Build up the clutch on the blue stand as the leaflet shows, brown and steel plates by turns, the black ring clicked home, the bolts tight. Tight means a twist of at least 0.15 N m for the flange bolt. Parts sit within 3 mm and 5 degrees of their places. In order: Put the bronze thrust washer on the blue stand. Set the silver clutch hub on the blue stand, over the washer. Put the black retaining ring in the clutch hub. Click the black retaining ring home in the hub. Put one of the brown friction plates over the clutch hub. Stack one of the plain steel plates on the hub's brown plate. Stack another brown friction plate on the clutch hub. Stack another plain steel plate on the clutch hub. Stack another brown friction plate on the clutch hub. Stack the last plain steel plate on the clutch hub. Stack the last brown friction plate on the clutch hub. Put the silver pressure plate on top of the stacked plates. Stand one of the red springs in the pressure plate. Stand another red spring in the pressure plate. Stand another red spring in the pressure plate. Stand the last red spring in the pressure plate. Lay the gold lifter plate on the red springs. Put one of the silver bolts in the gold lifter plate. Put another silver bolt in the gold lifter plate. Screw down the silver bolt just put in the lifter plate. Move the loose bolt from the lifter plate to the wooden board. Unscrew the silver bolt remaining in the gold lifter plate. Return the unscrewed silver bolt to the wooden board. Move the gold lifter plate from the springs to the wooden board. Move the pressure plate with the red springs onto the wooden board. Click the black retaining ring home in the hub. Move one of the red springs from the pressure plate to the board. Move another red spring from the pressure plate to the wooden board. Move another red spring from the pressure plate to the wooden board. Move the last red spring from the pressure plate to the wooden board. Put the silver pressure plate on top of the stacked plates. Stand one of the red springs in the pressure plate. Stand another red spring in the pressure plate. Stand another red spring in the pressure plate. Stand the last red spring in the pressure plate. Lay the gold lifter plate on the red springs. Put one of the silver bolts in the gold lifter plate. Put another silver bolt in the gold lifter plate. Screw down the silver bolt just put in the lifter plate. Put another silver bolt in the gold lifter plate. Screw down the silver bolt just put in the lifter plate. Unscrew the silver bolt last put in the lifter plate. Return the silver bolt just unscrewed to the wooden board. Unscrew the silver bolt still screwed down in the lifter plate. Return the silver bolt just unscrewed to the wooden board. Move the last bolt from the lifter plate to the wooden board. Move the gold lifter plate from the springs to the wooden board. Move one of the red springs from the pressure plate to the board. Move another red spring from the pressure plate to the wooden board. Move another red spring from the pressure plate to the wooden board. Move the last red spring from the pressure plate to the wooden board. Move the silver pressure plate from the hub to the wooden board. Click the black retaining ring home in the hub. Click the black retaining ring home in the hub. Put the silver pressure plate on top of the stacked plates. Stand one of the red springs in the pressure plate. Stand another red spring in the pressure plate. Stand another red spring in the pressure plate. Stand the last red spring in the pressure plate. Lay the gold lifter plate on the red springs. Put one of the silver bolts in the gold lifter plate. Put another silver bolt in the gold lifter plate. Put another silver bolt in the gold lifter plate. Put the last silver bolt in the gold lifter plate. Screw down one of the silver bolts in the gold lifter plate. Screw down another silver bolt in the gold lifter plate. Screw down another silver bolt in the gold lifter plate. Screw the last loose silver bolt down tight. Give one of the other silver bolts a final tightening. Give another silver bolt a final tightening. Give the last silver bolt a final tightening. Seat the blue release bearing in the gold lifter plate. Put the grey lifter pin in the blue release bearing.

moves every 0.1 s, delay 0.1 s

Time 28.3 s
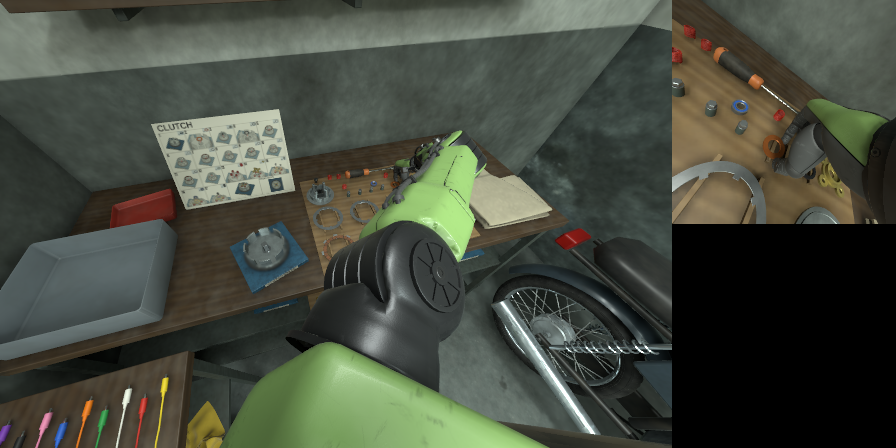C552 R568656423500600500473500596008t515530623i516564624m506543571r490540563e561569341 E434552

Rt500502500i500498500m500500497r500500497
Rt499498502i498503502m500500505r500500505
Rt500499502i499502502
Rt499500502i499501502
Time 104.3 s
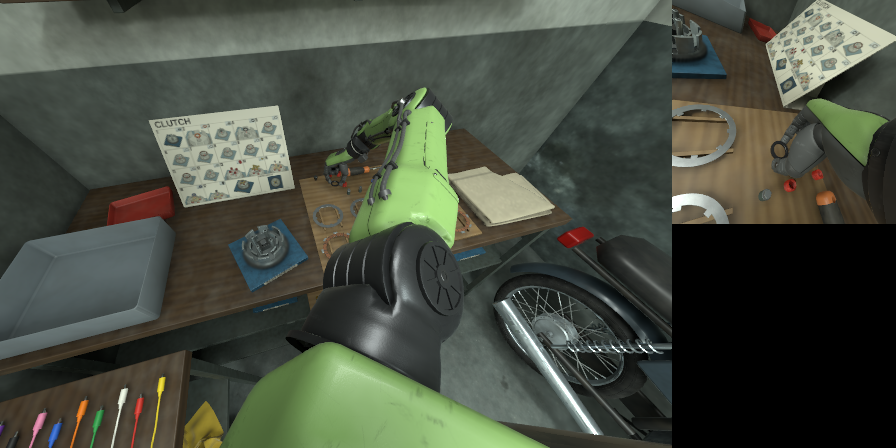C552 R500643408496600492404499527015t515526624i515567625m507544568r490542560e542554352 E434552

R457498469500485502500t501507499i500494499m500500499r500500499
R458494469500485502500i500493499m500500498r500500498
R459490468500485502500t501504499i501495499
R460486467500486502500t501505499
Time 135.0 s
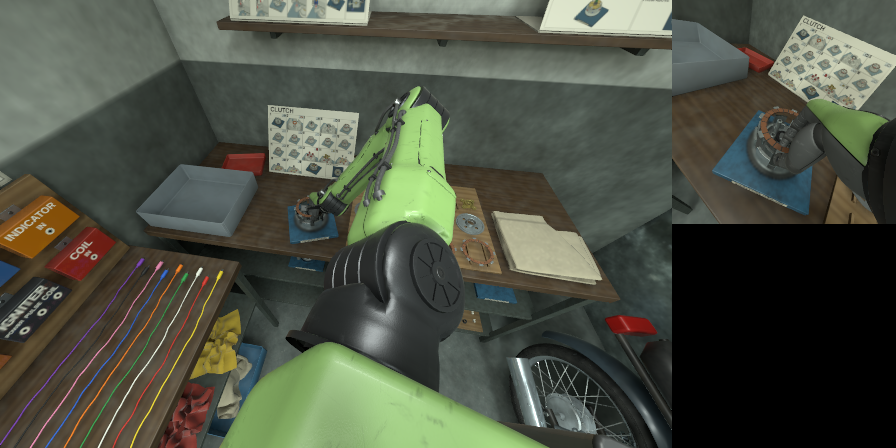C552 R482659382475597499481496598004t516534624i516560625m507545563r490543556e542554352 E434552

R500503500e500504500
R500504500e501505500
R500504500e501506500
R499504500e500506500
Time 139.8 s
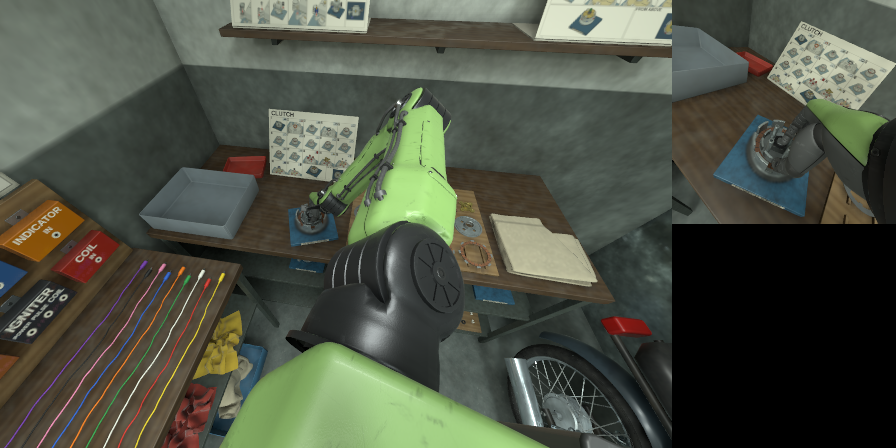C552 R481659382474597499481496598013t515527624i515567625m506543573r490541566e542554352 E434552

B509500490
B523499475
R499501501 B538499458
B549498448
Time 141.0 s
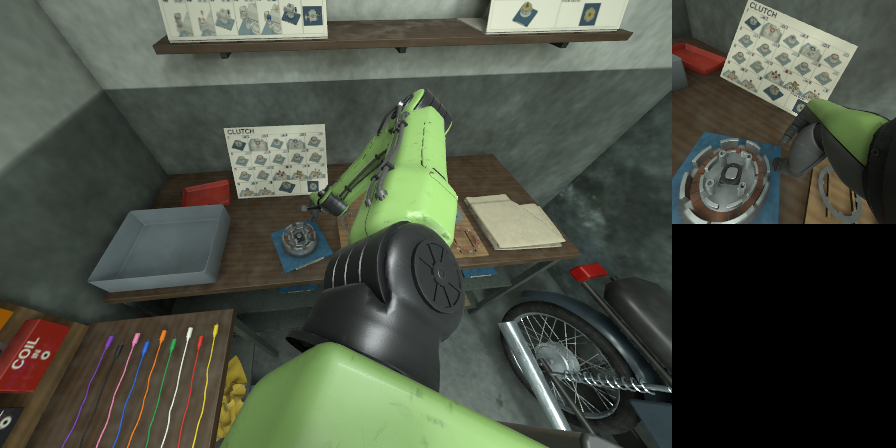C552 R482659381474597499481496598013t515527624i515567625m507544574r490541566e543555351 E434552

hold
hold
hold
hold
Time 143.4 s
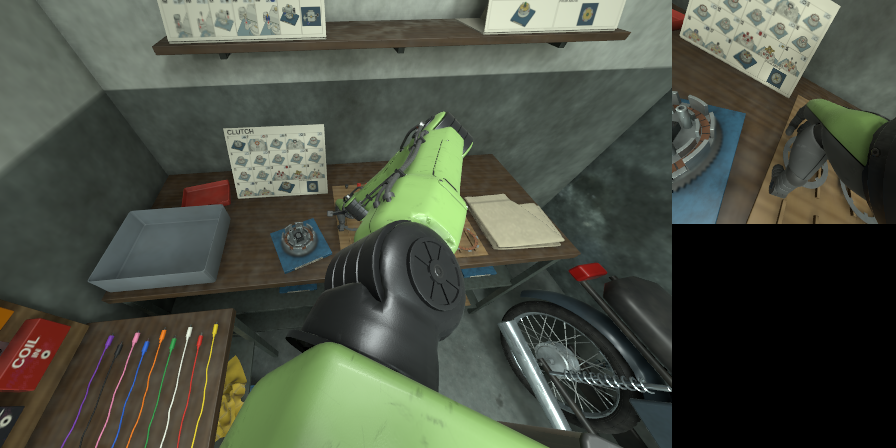C552 R508672386485599498489501599033t516514610i515582615m507544574r490541566e554562346 E434552

R534515501499502496500t501508498i501490495
R524511500t500503499i501491499
R514507499500501498500i501495500
R508504499t500499500i500496500
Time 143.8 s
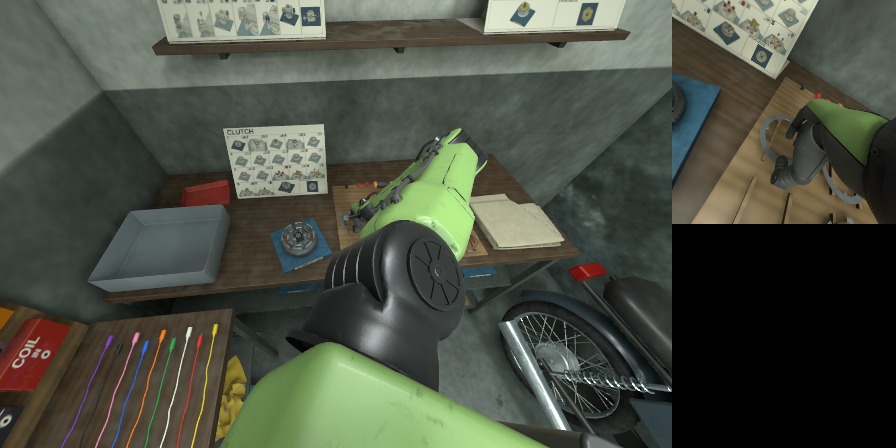C552 R521678386490599497491503600018t517524606i517569608m507544574r490541566e561568341 E434552

Rt501500500i500498500
R501500500t501503500
Rt500501500i500498500
Rt500504499i501496498m500500498r500500499
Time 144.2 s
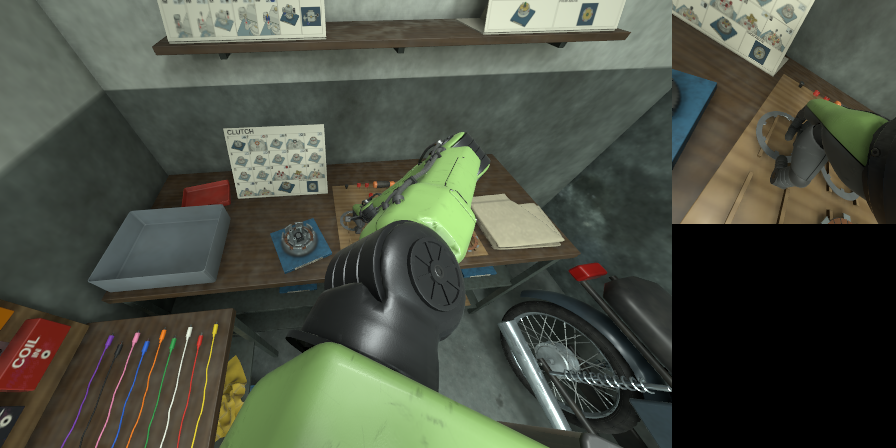C552 R523679386491599497491502600016t517525606i517567608m507544574r490541566e562569340 E434552

Rt500501500i500499500m499500500r500499500
R500503499t500502500i500502500e500504500
R500508500m500500501r500500501e500508500
R500509500e500509500
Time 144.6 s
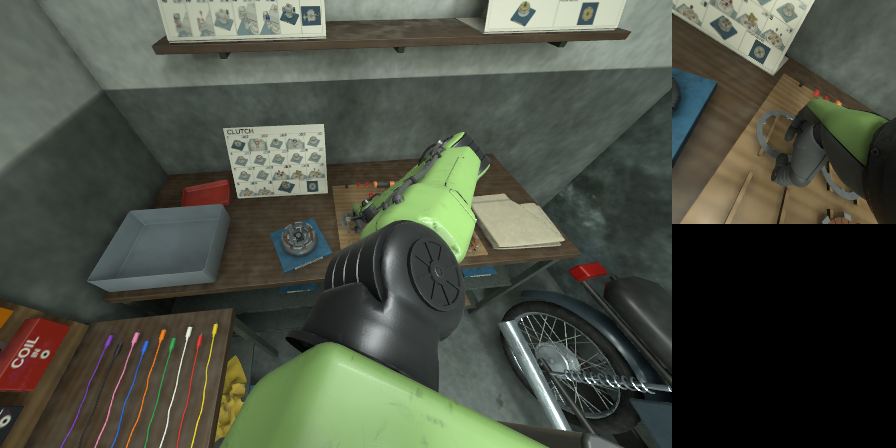C552 R523679386491600497491502600013t517527606i518566607m506544574r490540566e562568340 E434552

Re499505501
hold
hold
R500500499
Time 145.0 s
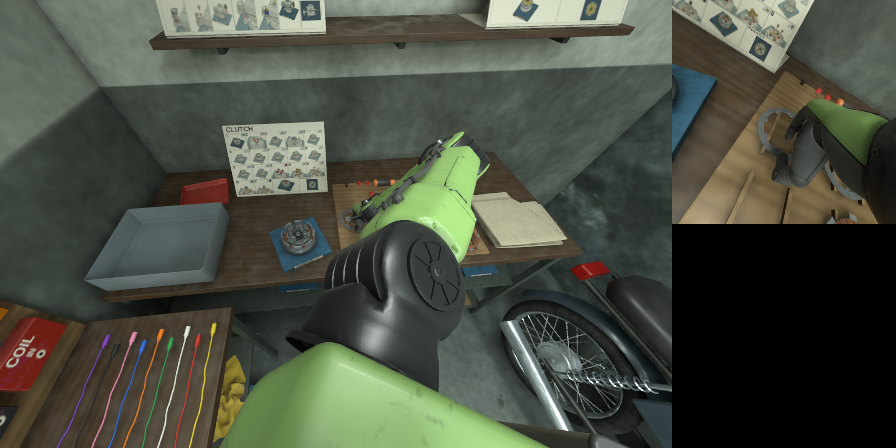C552 R523679386491600497491502600013t517527606i517567608m506544574r490540566e562569340 E434552

hold
hold
hold
hold
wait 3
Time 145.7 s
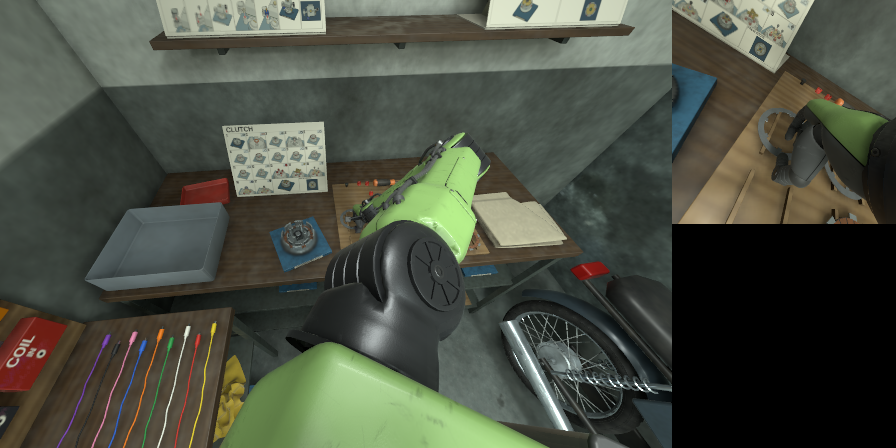C552 R523679386491599497491502600013t517527606i517567608m506544574r490540566e562569340 E434552

R500504500500499501500
R500508499501499501500
R500509499501499501500
R500508499501499501500
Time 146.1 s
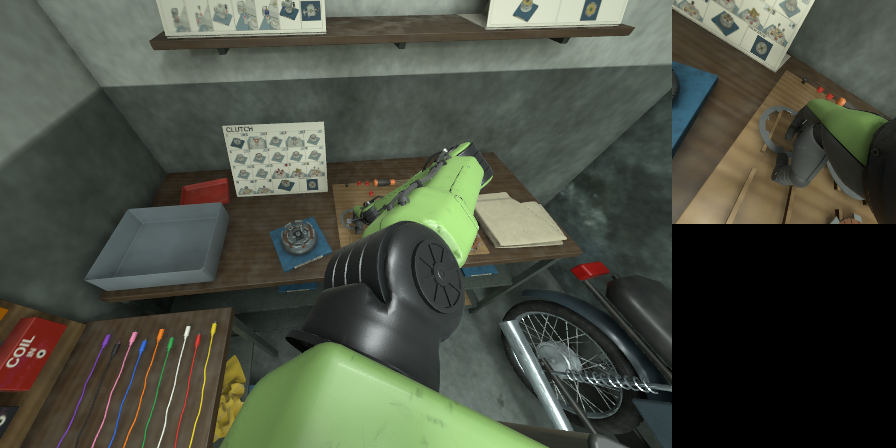C552 R523681386489599498490501600013t517527606i517567608m506544574r490540566e565572338 E434552

R499506500
R499504500
R499502500500500500500
hold
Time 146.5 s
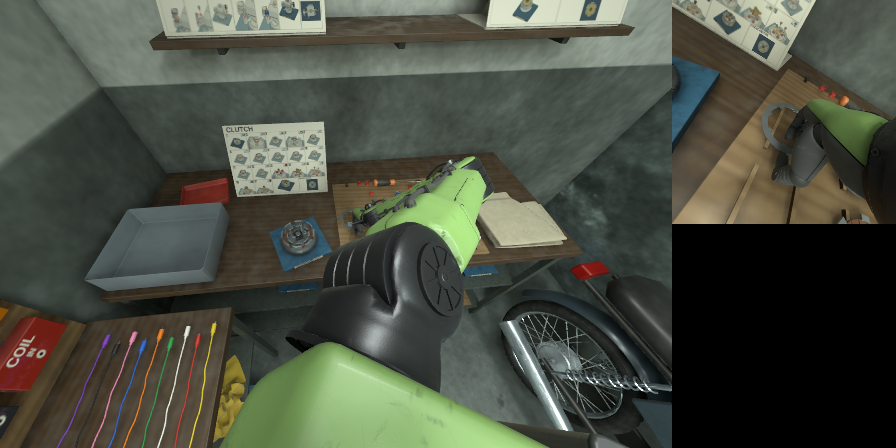C552 R523684386488599498489500599013t517527606i517567608m506544574r490540566e567578334 E434552

hold
Rt500504500i500496500
Rt500505500i500495500
hold
Ri500495500
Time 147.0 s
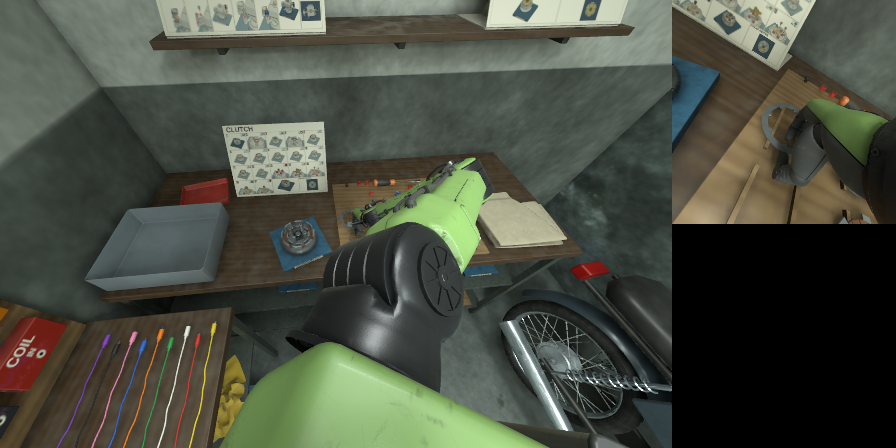C552 R523684386488599499489500599009t517530606i518565608m506544574r490540566e567578334 E434552

R500500500i500495500
Rt500501500
Rt501502500i501495500
Rt501503500i501495500
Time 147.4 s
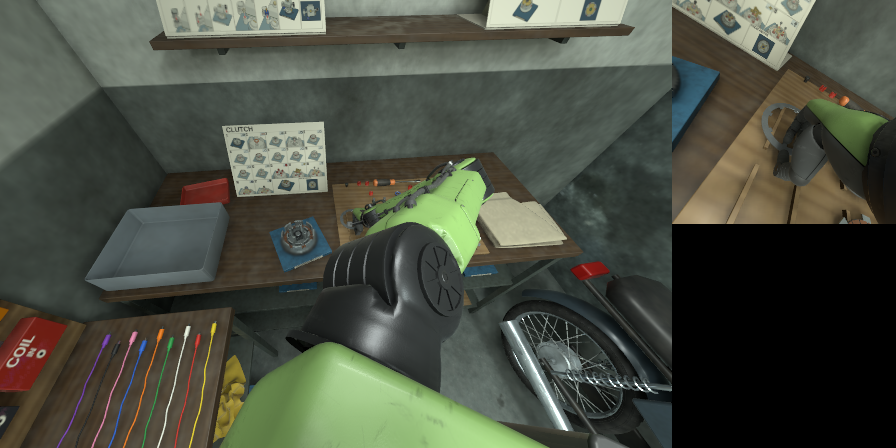C552 R523684386488599499489500599004t517533606i518559608m506544574r490540566e567578334 E434552

Rt500500499i500499499
Rt500502498i500497498m500500498r500500498
Rt500503498m500500497r500500497
Rt501504499i501496499m500500497
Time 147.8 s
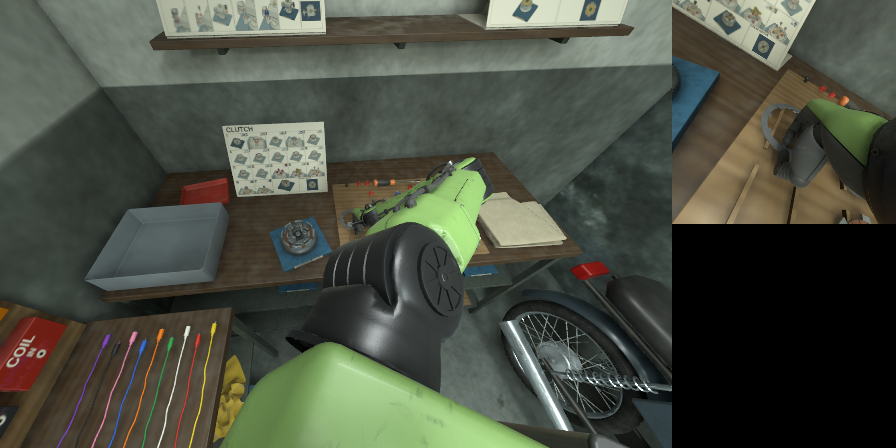C552 R523684386488599499489500599003t517533606i518558608m506544573r490540565e567578334 E434552

Rm500500497r500500497
Ri501496498m500500497r500500497
Rm500500497
R500500500m500500497r500500497
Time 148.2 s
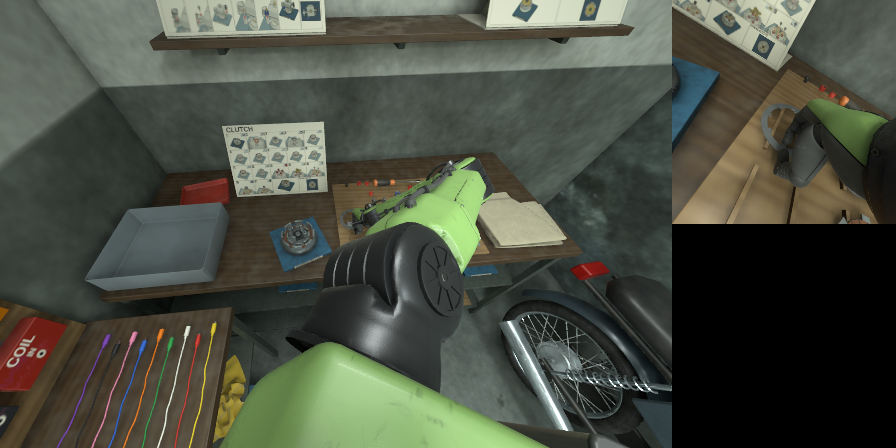C552 R523684386488599499489500599003t518533606i519558608m507544569r490540561e567578334 E434552

R500496500499501500500
R499491501499501499500t500504498m500500497r500501498
R499489501499498497500
R497489501498493496500
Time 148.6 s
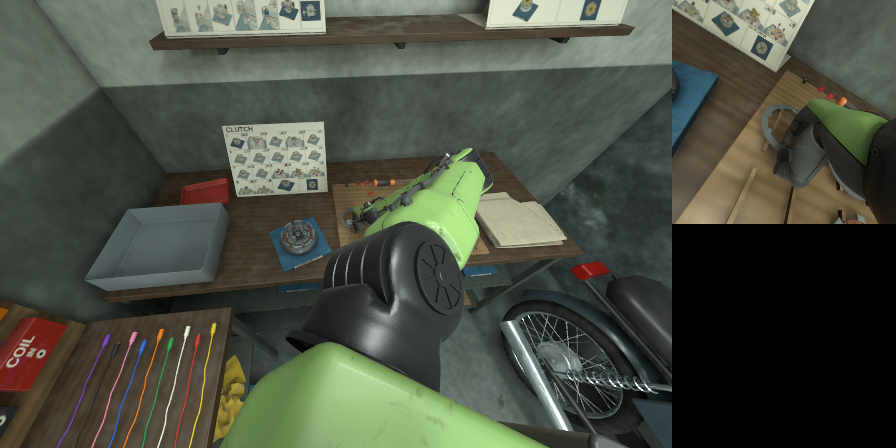C552 R523681386489599498490501599002t518533606i519558608m507544566r490541559e565575336 E434552

R492489505497488495500m500501499r500501499
R486488509498484495500
R481488512498482496500
R478488511498482497500
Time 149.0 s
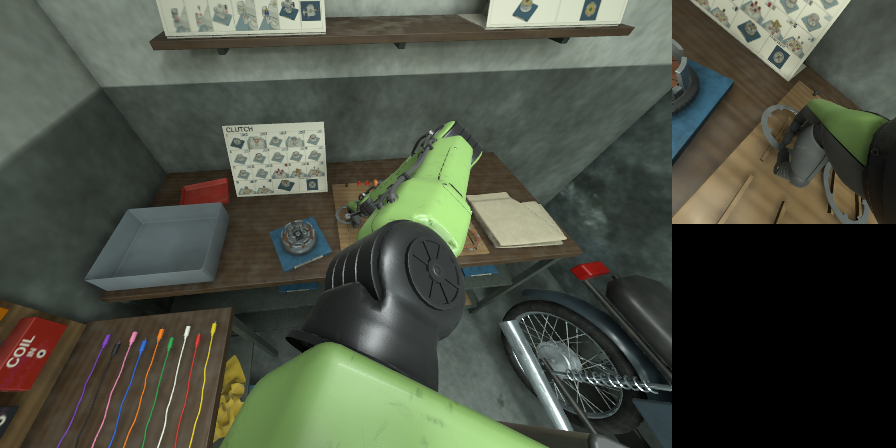C552 R519677389497600493471506596003t518534606i519558608m507545564r490542558e558565344 E434552

R478488509498482499500
R478488506499482500500
R479488504499482501500
R481489502499481501500
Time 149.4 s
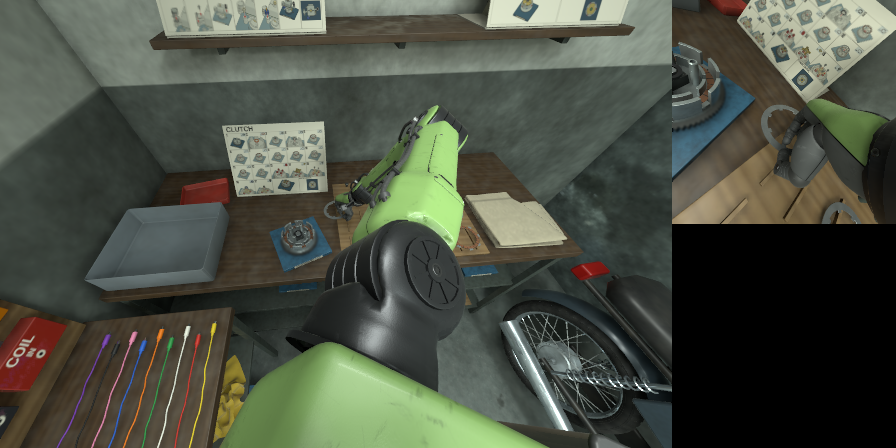C552 R510671392501600490446509584003t518534606i519558608m507545564r490542558e551560348 E434552

R481489501499481502500
R481489499499482502500
R481488497499482502500
R481488495499482501500
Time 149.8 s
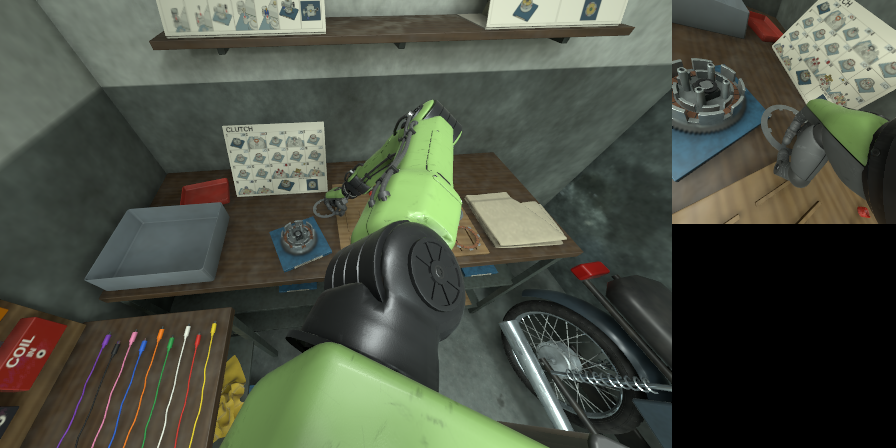C552 R502667392502599489425508566003t518534606i519558608m507545564r490542558e548559349 E434552

R482488494500482501500
R482488493500481501500
R482488491499481501500
R483489490499482500500
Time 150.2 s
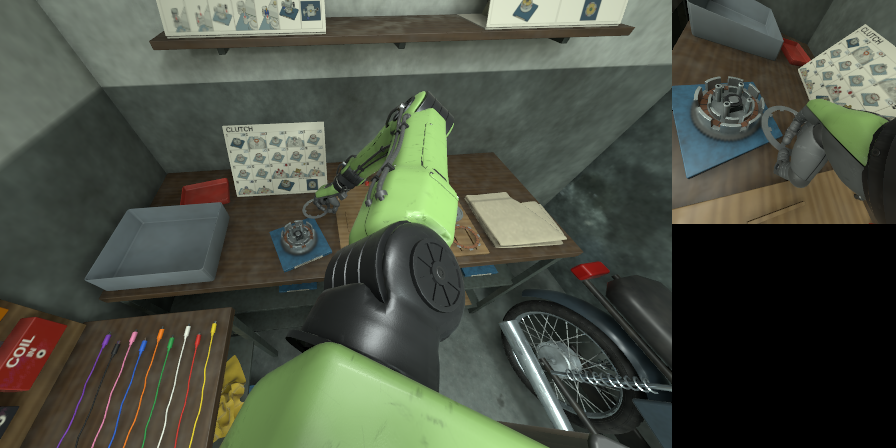C552 R494661389503599489410508542002t518534606i519558608m507545564r490542558e544556351 E434552

R484490489500482500500
R485490488500482500500
R486490487500482500500
R488490487500482500500
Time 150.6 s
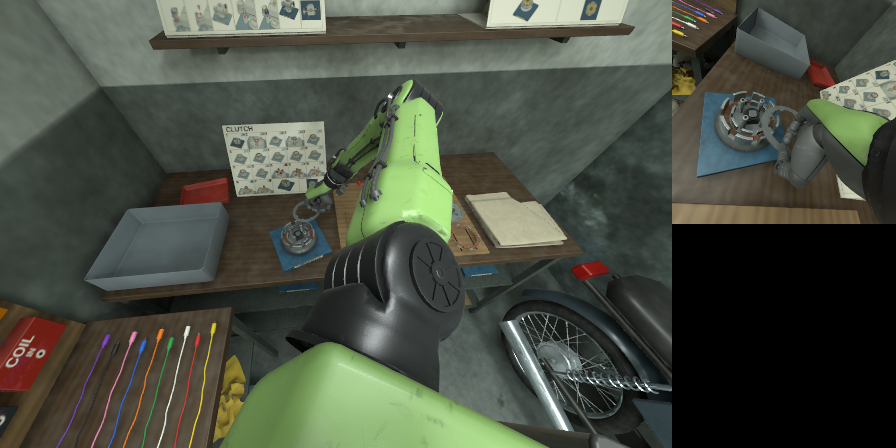C552 R487657385506599490402508516002t518534606i519558608m507545564r490542558e538552353 E434552

R489490488500481500500
R489489488499481500500
R490489489498482500500
R491489489498482500500
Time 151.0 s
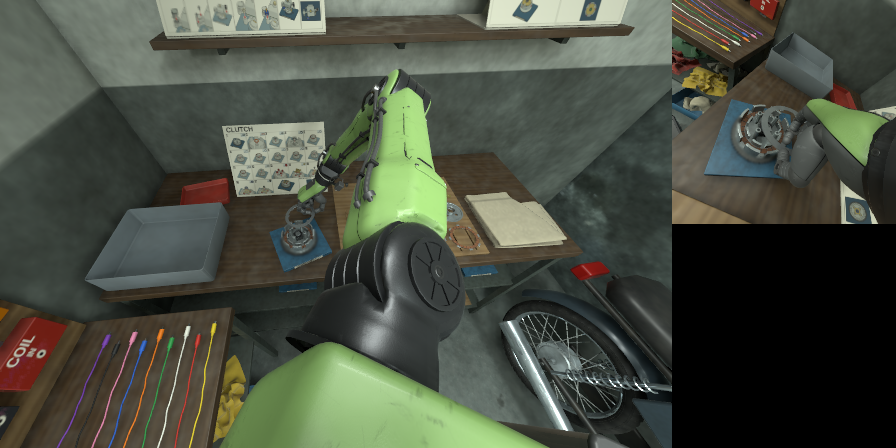C552 R482653380509599492401508488002t518534606i519558608m507545564r490542558e531548354 E434552

R492490490498483500500
R493491491498485499500
R495493493499489499500
R496495495499492500500
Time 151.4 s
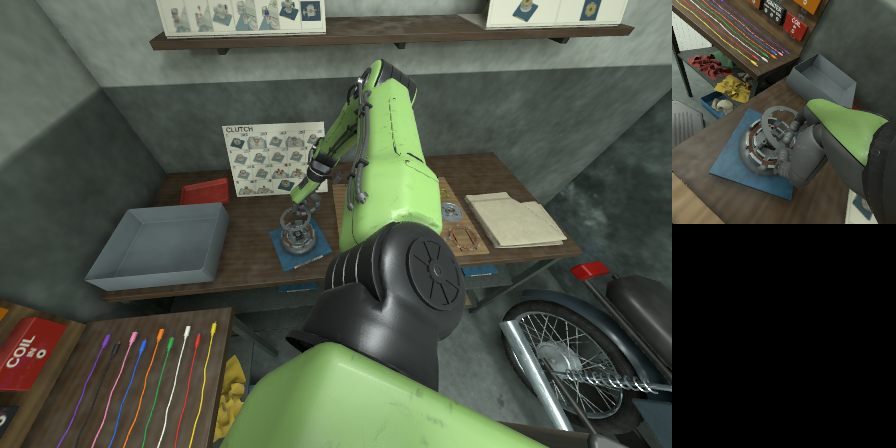C552 R479649376512599492407508464002t518534606i519558608m507545564r490542558e524545355 E434552

R498497497499495500500
R499498498499497500500
hold
hold
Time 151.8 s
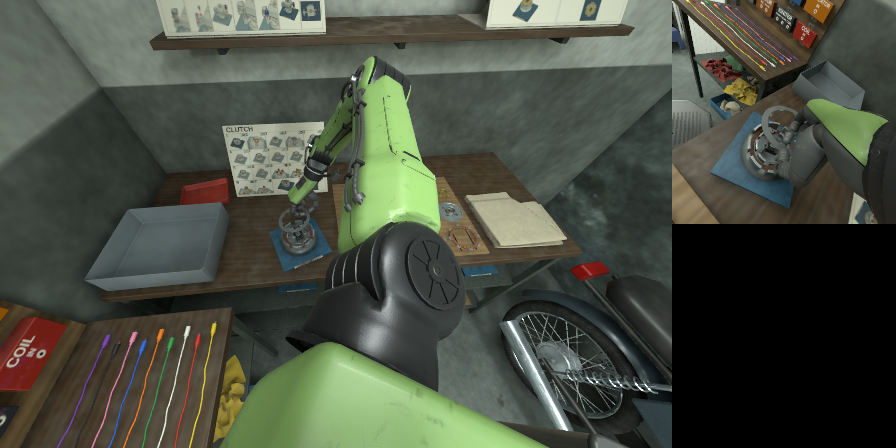C552 R478648374512599492410508458002t518534606i519558608m507545564r490542558e522544355 E434552

hold
R500502500e500503500
R500509500e500510500
R499517500t500502499e500517500
R499523500e500521500
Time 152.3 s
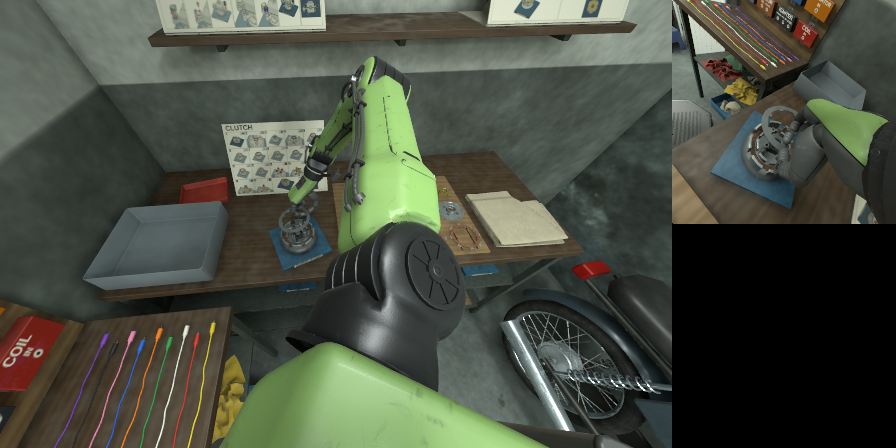C552 R478648374512599492410508458002t518534606i519558608m507545564r490542558e522543356 E434552

R499523501e500522500
R500519501e500520500
R500511500e500512500
hold
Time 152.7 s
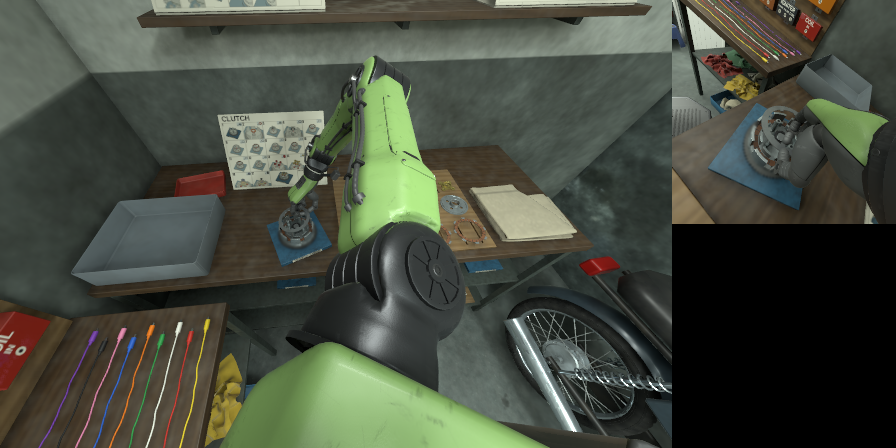C552 R478647375512599492410508458003t518534606i519558608m507545564r490542558e522543355 E434552

hold
hold
hold
hold
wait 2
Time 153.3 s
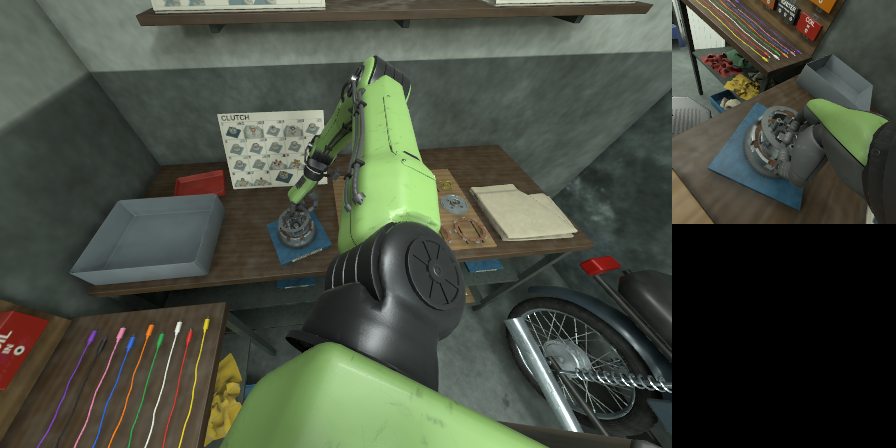C552 R478648374512599492410508458003t518534606i519558608m507545564r490542558e522544355 E434552

hold
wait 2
R499498501500497499500
R499495502500493499500
R499495502500493499500
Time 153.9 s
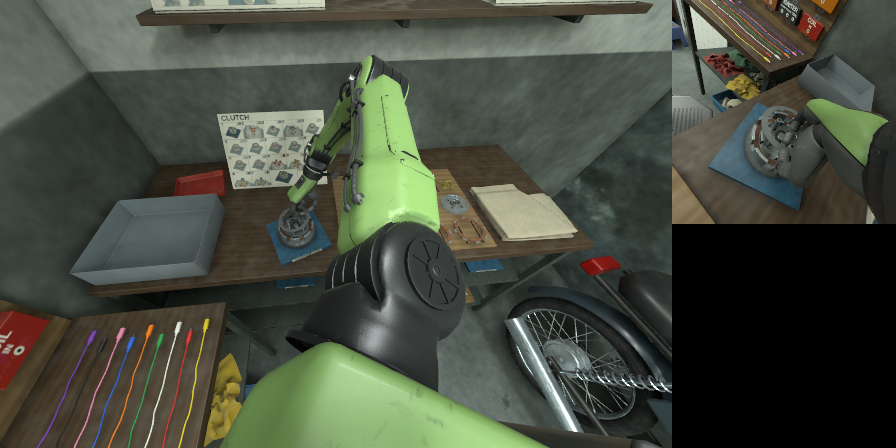C552 R478647375513599493411509455003t518534606i519558608m507545564r490542558e521543355 E434552

R499496502500494499500
R499497501500496499500
R499497501500497499500
hold
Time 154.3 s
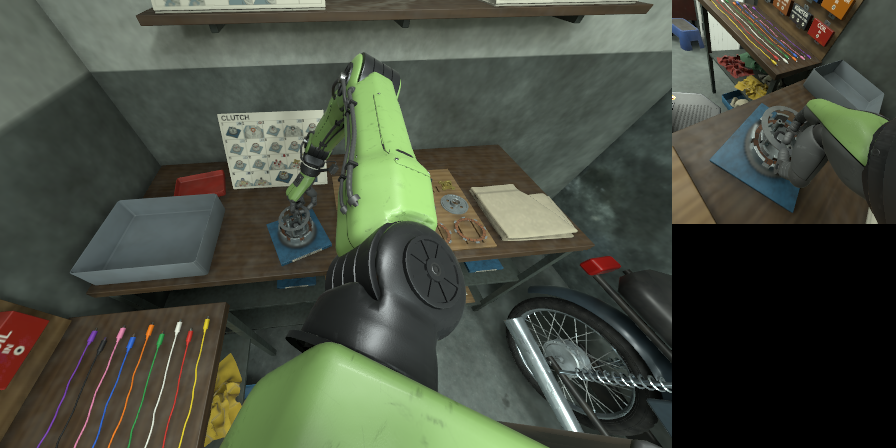C552 R478645376515599494415510448003t518534606i519558608m507545564r490542558e517542355 E434552

hold
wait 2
Rt500502500i501495497
hold
hold
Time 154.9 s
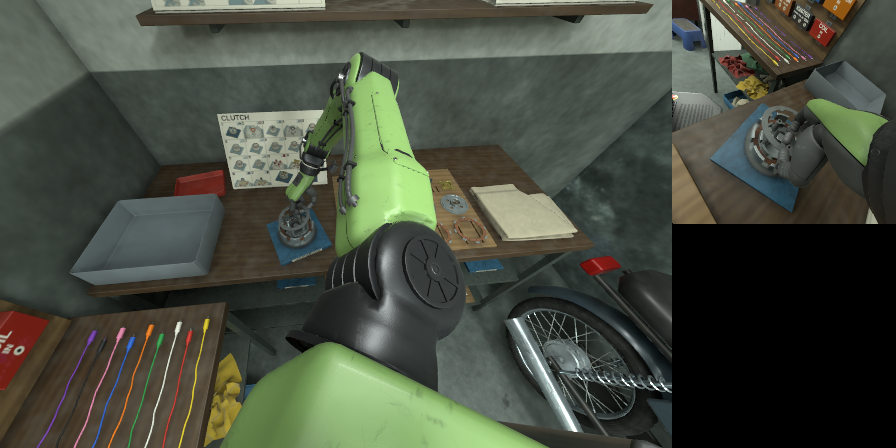C552 R478645376516599494416510448003t518534606i519558608m507545564r490542558e517542355 E434552

hold
hold
R500501499
R500502499
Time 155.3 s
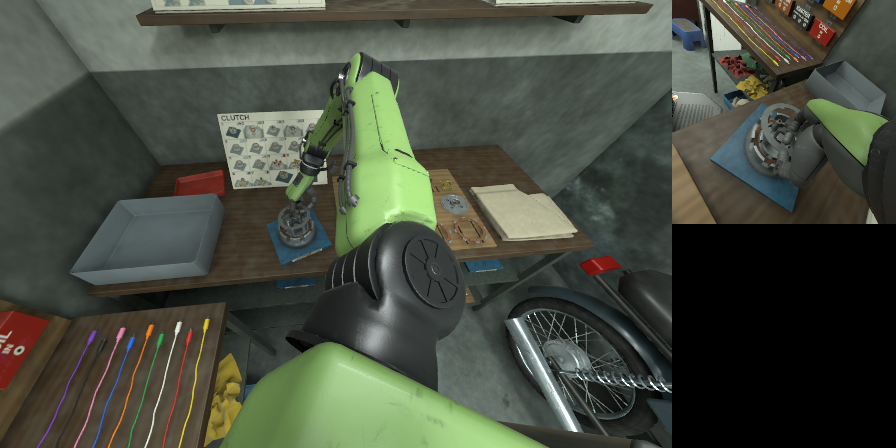C552 R478645376516599494416510448003t518533607i519557608m507545564r490542558e517542355 E434552

R500502500
R500502501
R499503500
R499503500
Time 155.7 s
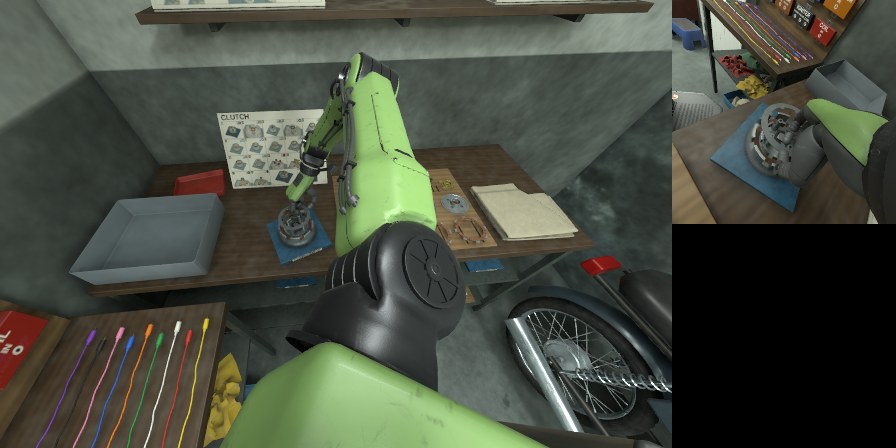C552 R478645376516599494415510448003t518533607i519557608m507545564r490542558e517542355 E434552

R500503500
R500503500
R500504500e500505500
R500505500e500506500
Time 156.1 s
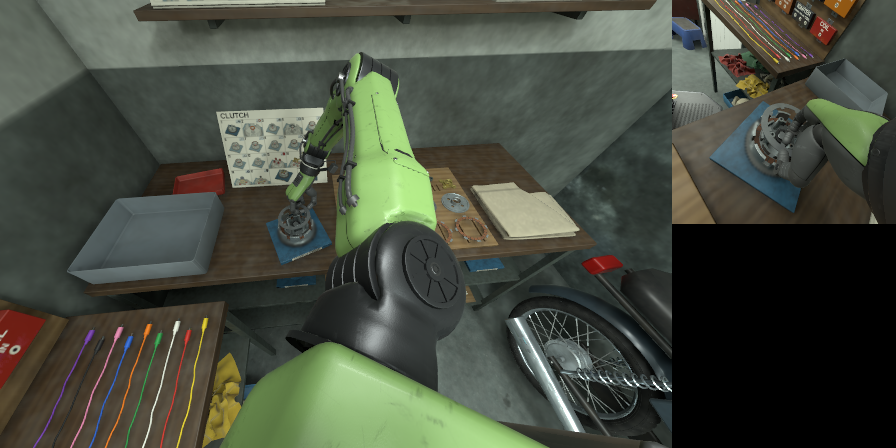C552 R478645376516599494415510448003t518533607i519557608m507545564r490542558e517542355 E434552

R500505500e500506500
R500504499e500504500
R500504499e500505500
R500505499e500505500
